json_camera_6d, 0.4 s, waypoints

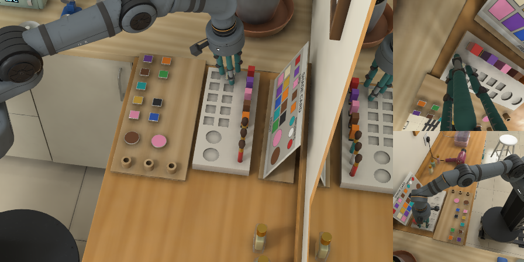R 97 -166 1872, 12 52 85, 91 29 -31, 38. Base. Camera 1477, 1 -58 -82
{"arm": {"position": [0.097, -0.166, 1.872], "rotation": [0.407, -0.803, 0.435, 0.905, 0.291, -0.309], "gripper": 0.038}, "base": [0.000, 0.000, 0.000]}

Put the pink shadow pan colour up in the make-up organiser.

{"arm": {"position": [0.070, -0.165, 1.850], "rotation": [0.402, -0.803, 0.439, 0.909, 0.292, -0.299], "gripper": 0.042}, "base": [0.000, 0.000, -0.001]}
